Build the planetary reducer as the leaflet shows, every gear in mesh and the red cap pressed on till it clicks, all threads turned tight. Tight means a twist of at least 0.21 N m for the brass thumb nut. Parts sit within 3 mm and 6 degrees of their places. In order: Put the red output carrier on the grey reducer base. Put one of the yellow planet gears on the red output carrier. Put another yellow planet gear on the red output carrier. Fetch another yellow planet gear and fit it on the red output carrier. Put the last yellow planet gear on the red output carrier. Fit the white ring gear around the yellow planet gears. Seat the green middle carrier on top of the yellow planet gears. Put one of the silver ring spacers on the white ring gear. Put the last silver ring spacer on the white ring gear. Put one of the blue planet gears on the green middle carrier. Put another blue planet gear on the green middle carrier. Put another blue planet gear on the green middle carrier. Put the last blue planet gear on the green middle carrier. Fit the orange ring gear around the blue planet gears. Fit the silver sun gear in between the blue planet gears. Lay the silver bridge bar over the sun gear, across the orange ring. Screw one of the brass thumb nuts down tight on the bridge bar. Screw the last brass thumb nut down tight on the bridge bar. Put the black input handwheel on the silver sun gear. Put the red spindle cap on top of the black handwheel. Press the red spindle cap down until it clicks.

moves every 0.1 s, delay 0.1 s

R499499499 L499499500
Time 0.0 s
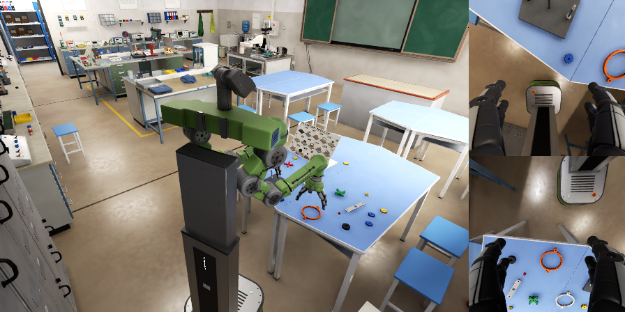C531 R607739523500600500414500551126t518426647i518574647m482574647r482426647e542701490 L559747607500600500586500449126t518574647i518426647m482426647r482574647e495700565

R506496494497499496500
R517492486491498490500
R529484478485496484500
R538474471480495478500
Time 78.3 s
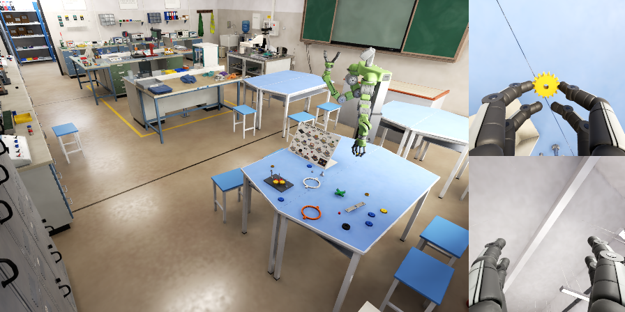C531 R753618963509401508599509506126t518426647i518574647m482574647r482426647e799738954 L757776712500600499524499403038t518525646i518471646m482485644r482515644e785713785

B511472520
B514465525
B517458530
B520452534
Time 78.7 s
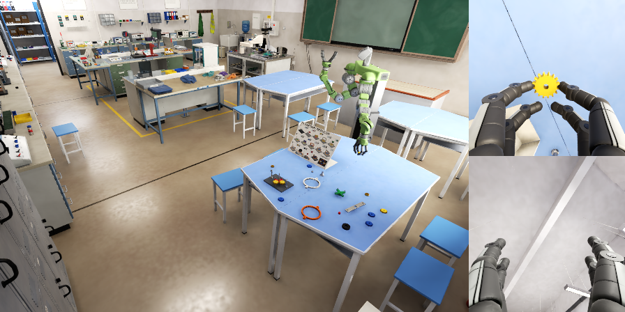C531 R746618970508401509599509511126t518426647i518574647m482574647r482426647e792738963 L763775719500600499530499404038t518525646i518471646m482485644r482515644e787714793

B522446539
B524442542
B526438544
B527435546
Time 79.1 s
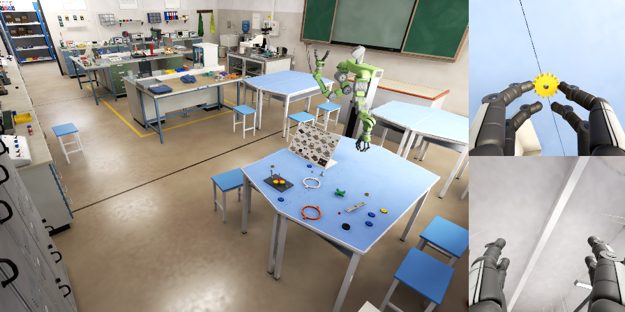C531 R730618982507401509597509522126t518426647i518574647m482574647r482426647e776738980 L775776734500600500540499408038t518525646i518471646m482485644r482515644e791714811

B528433548
B528433548
B528433548
B527435547
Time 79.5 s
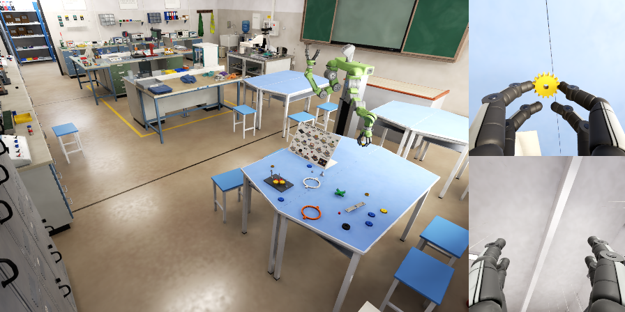C531 R708618995506401511593509535126t518426647i518574647m482574647r482426647e754738999 L787775756500600499552499415038t518525646i518471646m482485644r482515644e792713834

B526437545
B525440543
B524444540
B521450536
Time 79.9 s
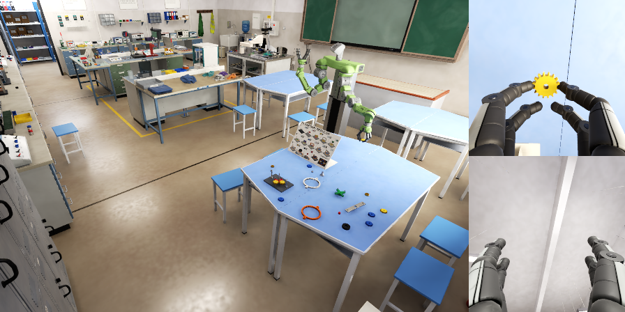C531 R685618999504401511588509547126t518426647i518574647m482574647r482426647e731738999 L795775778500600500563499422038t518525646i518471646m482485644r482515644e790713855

B518456532
B515463527
B512469522
B509477516
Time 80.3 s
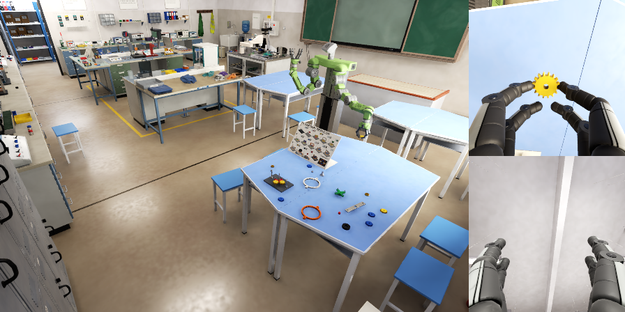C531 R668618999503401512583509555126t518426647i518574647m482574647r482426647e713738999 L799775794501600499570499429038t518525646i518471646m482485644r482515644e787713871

B505485511
hold
B502496503
B505494504
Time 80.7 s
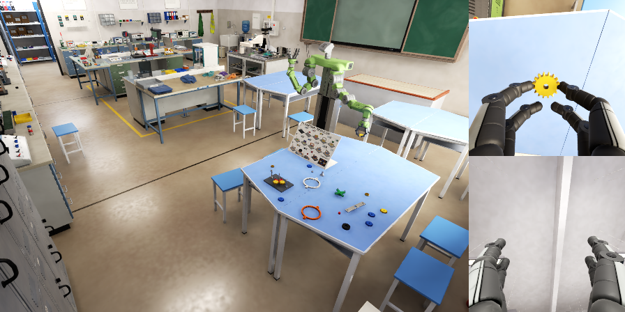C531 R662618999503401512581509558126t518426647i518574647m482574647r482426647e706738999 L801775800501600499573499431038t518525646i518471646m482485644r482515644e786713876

B508487509
B512482512
B516476516
B519471519
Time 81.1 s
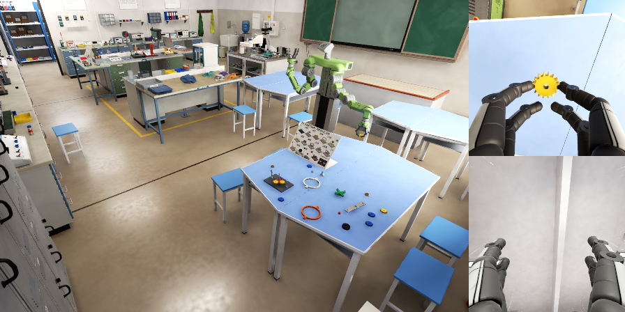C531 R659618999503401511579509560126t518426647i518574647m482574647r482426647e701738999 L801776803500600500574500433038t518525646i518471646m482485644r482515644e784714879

B522466523
B525461527
B529457530
B531454532
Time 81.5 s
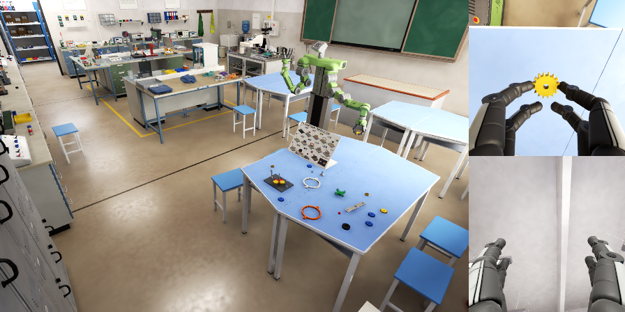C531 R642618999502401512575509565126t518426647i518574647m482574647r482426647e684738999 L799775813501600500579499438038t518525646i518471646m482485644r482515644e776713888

B534450534
B536447536
B538444539
B539442540
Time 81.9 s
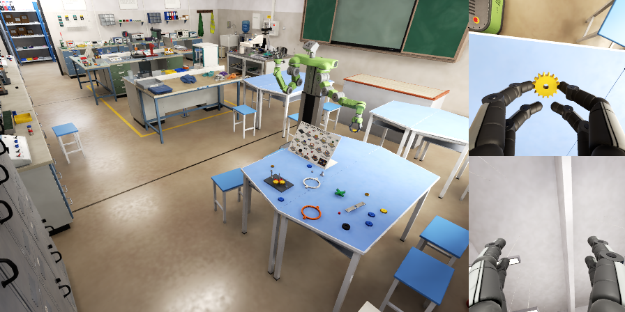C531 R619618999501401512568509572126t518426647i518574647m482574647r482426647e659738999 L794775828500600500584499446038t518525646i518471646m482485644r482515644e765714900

B541440542
B542439542
B543438543
B543437543
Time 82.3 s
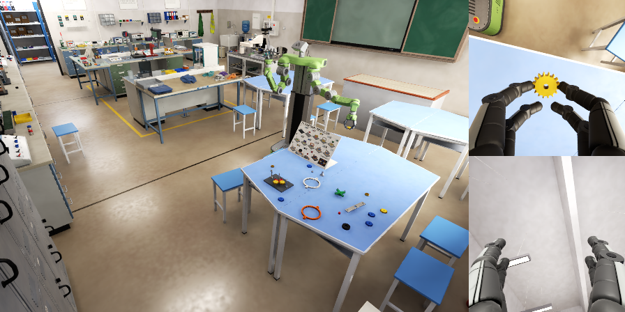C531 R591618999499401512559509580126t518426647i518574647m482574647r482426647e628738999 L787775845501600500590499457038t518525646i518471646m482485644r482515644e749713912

L499499501 B542438543
B542438543
B541440542
B540442541
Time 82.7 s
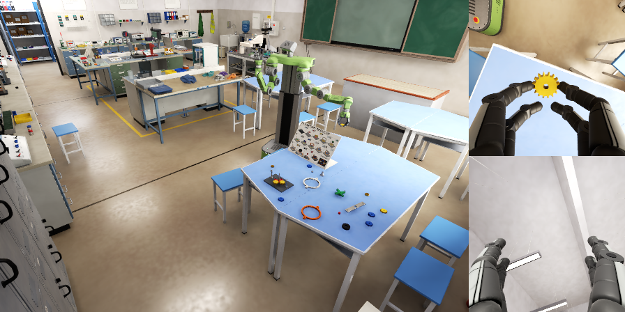C531 R563618993498401512549509587126t518426647i518574647m482574647r482426647e596738999 L777775861501600500595499469038t518525646i518471646m482485644r482515644e731713924

B539444539
B537446537
B535448535
B532452533
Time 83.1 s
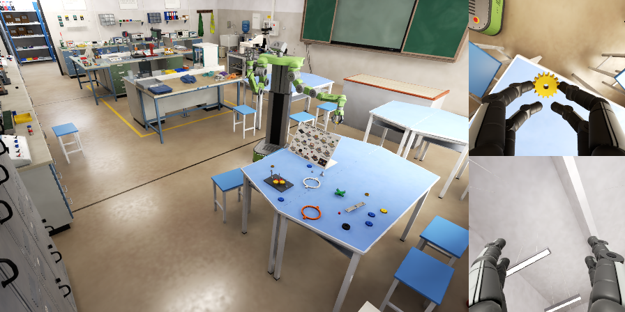C531 R539618981496401511538509592126t518426647i518574647m482574647r482426647e567738999 L766775875501600500598499480038t518525646i518471646m482485644r482515644e714713932

B529456530
B526461527
B523465524
B520470521
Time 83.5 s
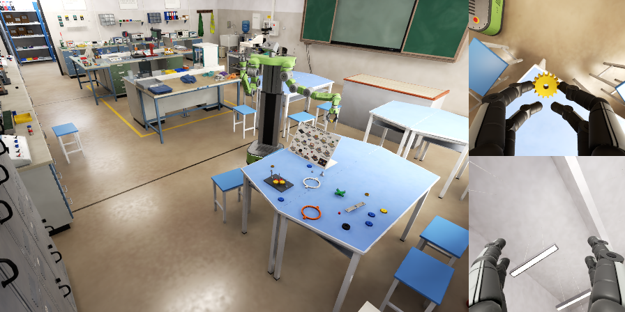C531 R520618970495401511530509595126t518426647i518574647m482574647r482426647e546738999 L757775885501600500599499489038t518525646i518471646m482485644r482515644e699713937

B516475517
B513480514
B509485510
B506491506
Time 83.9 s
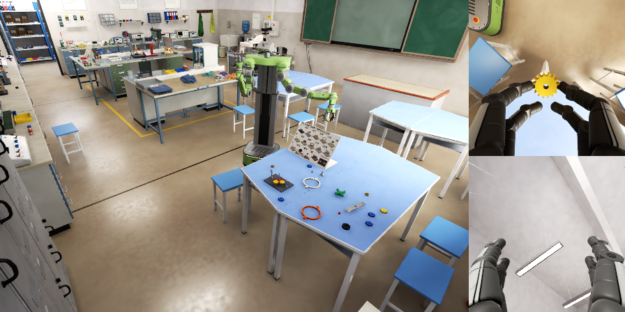C531 R510618963495401511525509597126t518426647i518574647m482574647r482426647e534738999 L751775890501600500600499494038t518525646i518471646m482485644r482515644e691713939

hold
B502498501
B504495501
B507491503
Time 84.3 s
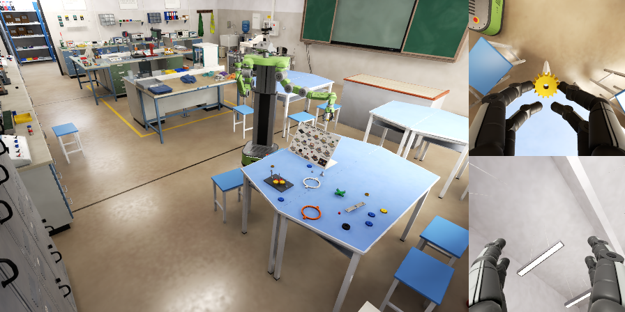C531 R508618962495401511523509597126t518426647i518574647m482574647r482426647e531738999 L750775892501600500600499495038t518525646i518471646m482485644r482515644e689713940

B510488504
B513485505
B516481507
B518478508
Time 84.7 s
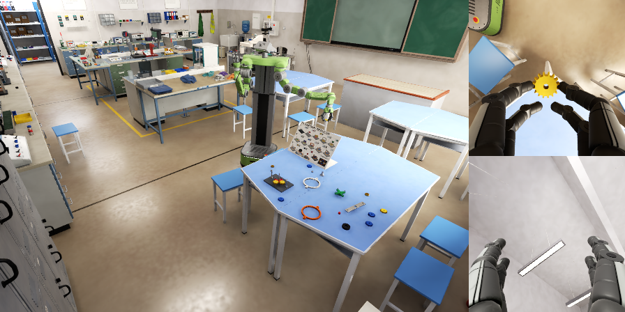C531 R503618959495401511522509597126t518426647i518574647m482574647r482426647e525738999 L746775891501600500600499496038t518525646i518471646m482485644r482515644e684714939

B521475509
B524472510
B527469511
B529466512
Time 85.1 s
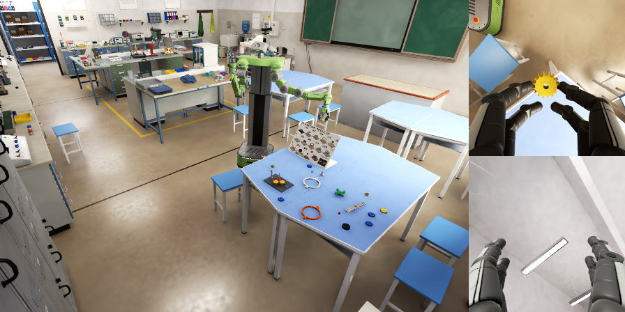C531 R493618951494401511520509598126t518426647i518574647m482574647r482426647e514738992 L737776890501600500600499499038t518525646i518471646m482485644r482515644e674714936

B531463513
B533460514
B536458514
B538456515
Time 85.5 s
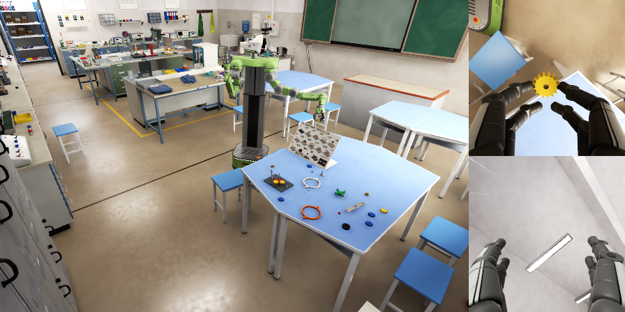C531 R477618940494401510516509598126t518426647i518574647m482574647r482426647e496738982 L723775888501600500600499503038t518525646i518471646m482485644r482515644e658714932

B540454516
B542451517
B543449518
B545448519
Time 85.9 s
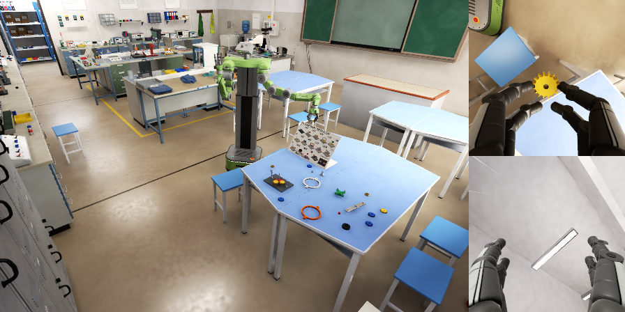C531 R457618924493401510512509599126t518426647i518574647m482574647r482426647e475738968 L705776884501600500600499507038t518525646i518471646m482485644r482515644e639714925

B546447519
B547445519
B548443520
B549443520
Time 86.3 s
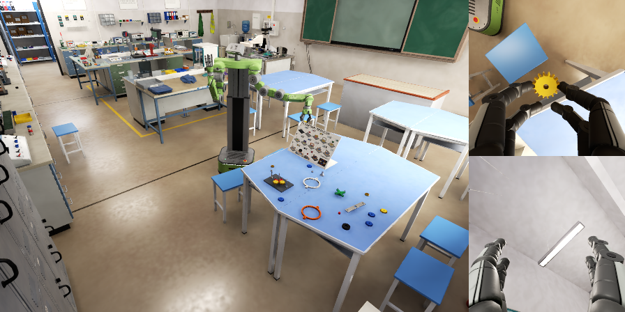C531 R435618906493401510506509599126t518426647i518574647m482574647r482426647e450738950 L685776879501600500599499513038t518525646i518471646m482485644r482515644e617714916

B550442520
B551441521
B551441521
B551441521
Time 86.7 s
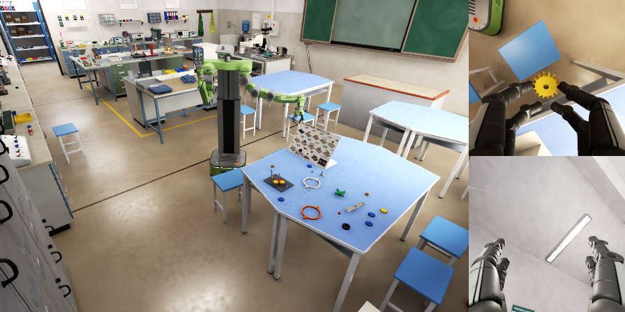C531 R412618884492401509500509600126t518426647i518574647m482574647r482426647e425738929 L664775873501600500598499519038t518525646i518471646m482485644r482515644e593714905

B551441521
B551441521
B550442520
B550442520
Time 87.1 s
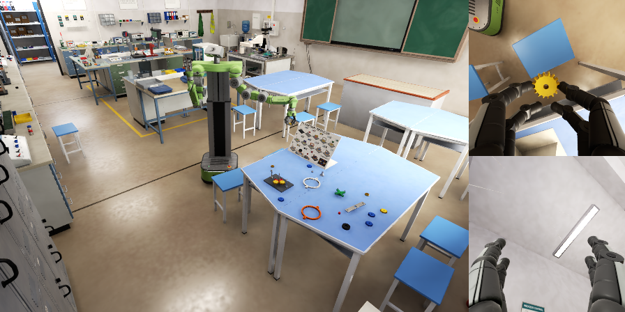C531 R391618860492401509494509599126t518426647i518574647m482574647r482426647e401738906 L643775864501600500597499525038t518525646i518471646m482485644r482515644e570713892

B550442520
B549443520
B547445520
B546446519
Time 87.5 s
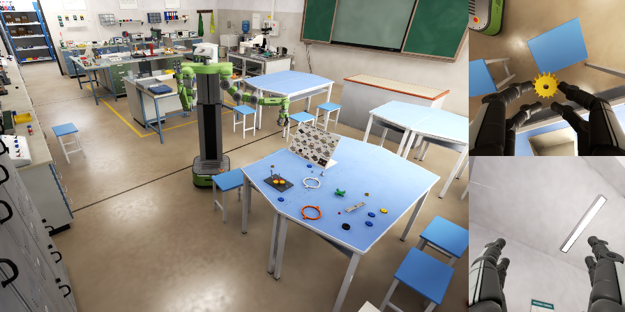C531 R371618836491401508488509599126t518426647i518574647m482574647r482426647e379738882 L622775855501600500595499530038t518525646i518471646m482485644r482515644e548713879

B545448519
B543450518
B542452517
B540453516
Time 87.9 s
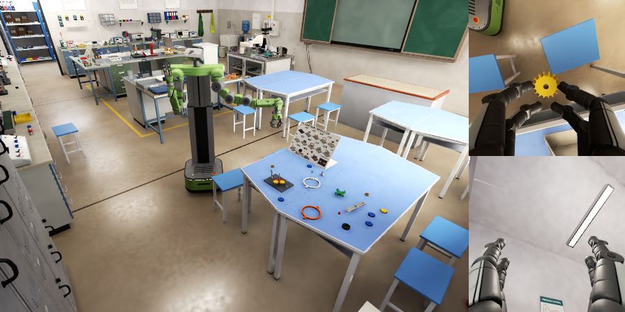C531 R355618813491401508483509598126t518426647i518574647m482574647r482426647e360738859 L604775846501600500593499536038t518525646i518471646m482485644r482515644e529713865

B538455516
B536458515
B534460514
B531463513
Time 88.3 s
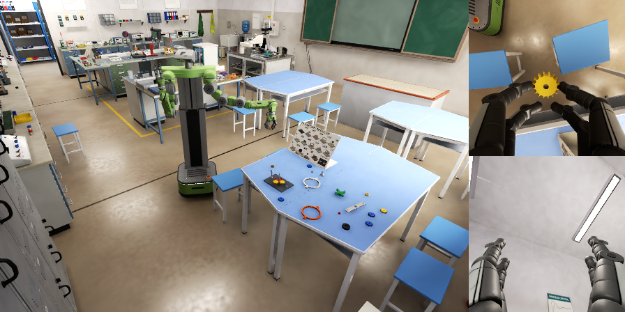C531 R342618792490401507478509597126t518426647i518574647m482574647r482426647e344738839 L589775837501600500592499540038t518525646i518471646m482485644r482515644e513713853

B529466512
B527469511
B524471510
B521474509
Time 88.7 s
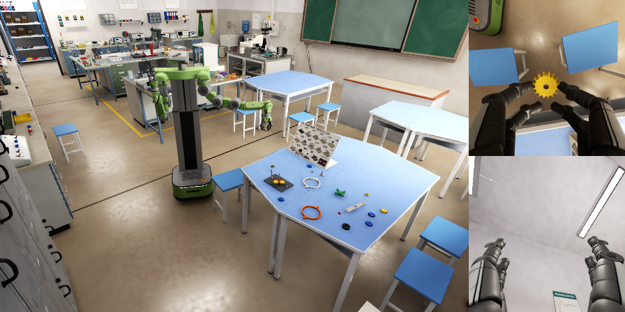C531 R332618776490401507475509596126t518426647i518574647m482574647r482426647e333738823 L578775830501600500590499543038t518525646i518471646m482485644r482515644e502713843

B519478507
B516481506
B513485505
B510488505
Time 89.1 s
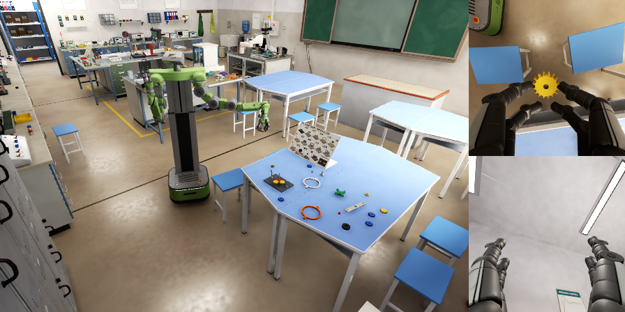C531 R326618765490401507472509596126t518426647i518574647m482574647r482426647e326738812 L571775824501600500589499545038t518525646i518471646m482485644r482515644e494713836

B507491503
B504494502
B503497501
B506495505
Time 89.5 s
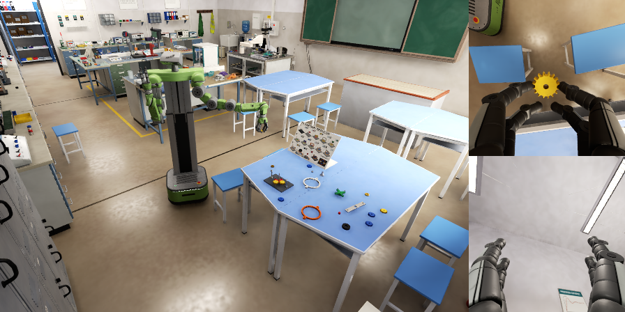C531 R324618761490401507471509595126t518426647i518574647m482574647r482426647e323738808 L568775822501600500589499546038t518525646i518471646m482485644r482515644e491713833

B513488512
B522480521
L496497497500500500500 B531472528
B539466535
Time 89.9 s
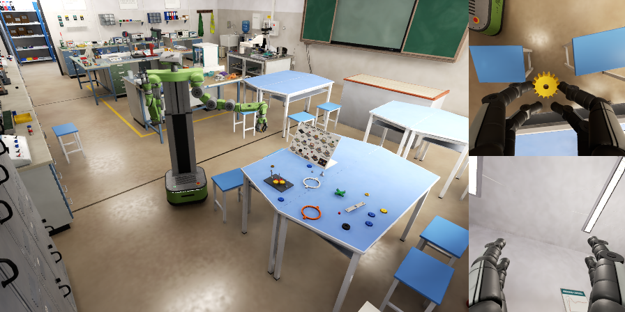C531 R325617756490401507468510594126t518426647i518574647m482574647r482426647e321738800 L566776824500600500587500549038t518525646i518471646m482485644r482515644e488714831

B545461540
B549458543
B551456545
B551456546
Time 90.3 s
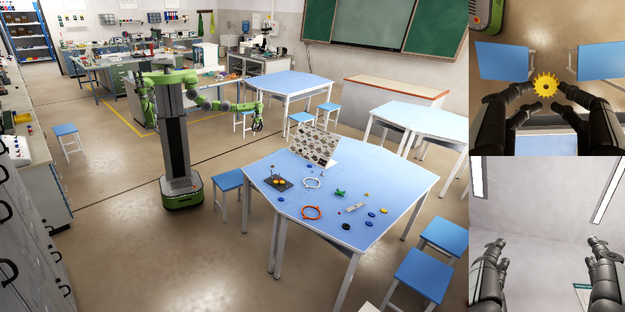C531 R323618728489401505458509590126t518426647i518574647m482574647r482426647e316738774 L556775824500600500581500558038t518525646i518471646m482485644r482515644e479713824

B549458544
B545461540
B539465536
B532471530
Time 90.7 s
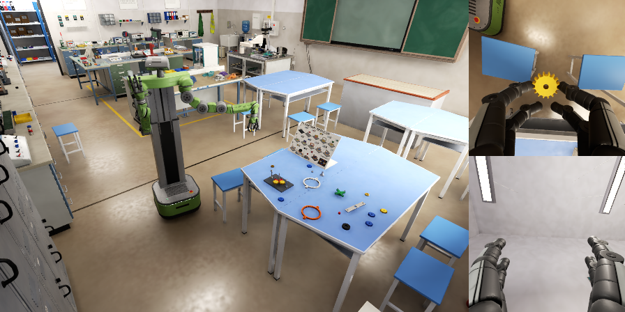C531 R327618699489401503447509584126t518426647i518574647m482574647r482426647e314738744 L546775824500600500573500568038t518525646i518471646m482485644r482515644e469713815

B524478522
B516486514
B507493507
L500500502 B503498502
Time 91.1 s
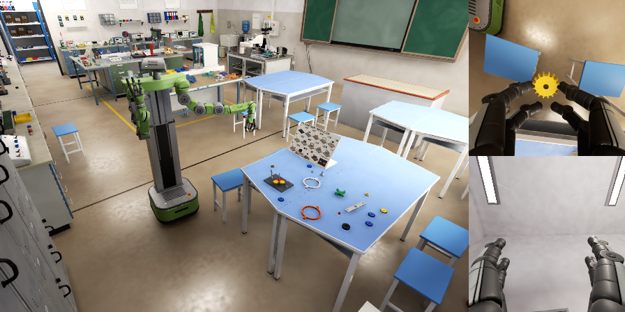C531 R331618684488401503441509580126t518426647i518574647m482574647r482426647e315738728 L540775824500600500568500573038t518525646i518471646m482485644r482515644e464713809

B504499501
B508498502
B512497503
B516495504
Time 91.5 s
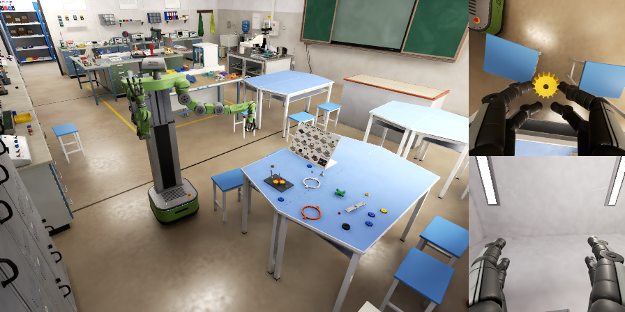C531 R332617684488401503440510580126t518426647i518574647m482574647r482426647e315738726 L540776825500600500567500574038t518525646i518471646m482485644r482515644e464713808

B519494506
B523493507
B526493508
B529492508
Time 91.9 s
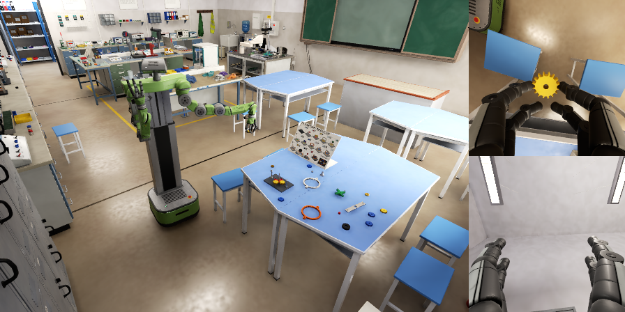C531 R336618674488401502439509579126t518426647i518574647m482574647r482426647e318738718 L542775819500600500566500575038t518525646i518471646m482485644r482515644e466713802

B532491509
B535490510
B538489511
B541488512
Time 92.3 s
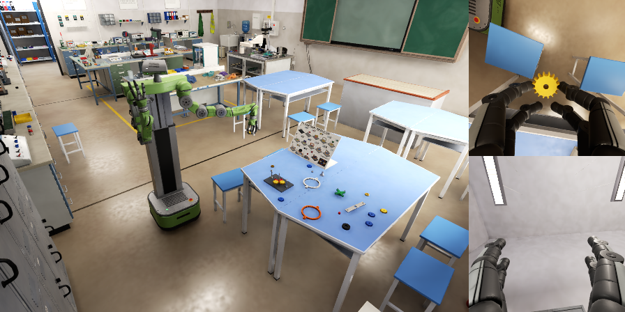C531 R343618662488401502437509577126t518426647i518574647m482574647r482426647e324738704 L545776812500600500564500577038t518525646i518471646m482485644r482515644e470713792

B544487513
B547486514
B549486514
B552486515
